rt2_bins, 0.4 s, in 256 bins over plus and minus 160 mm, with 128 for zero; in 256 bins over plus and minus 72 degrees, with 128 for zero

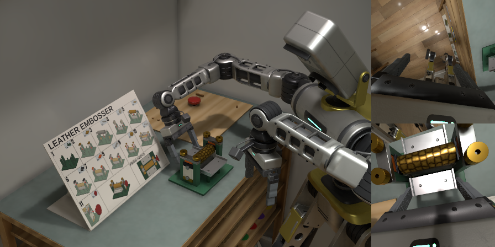R 404 -308 71, -28 38 -88, 81 59 0, 105. L 369 165 263, 0 0 -100, 0 -100 0, 110. Base. Camera 862 1045 1045, -27 -81 -51, -95 32 -1

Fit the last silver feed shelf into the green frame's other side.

0 128 127 131 128 128 128 0 128 128 128 128 128 128 0 128 128 128
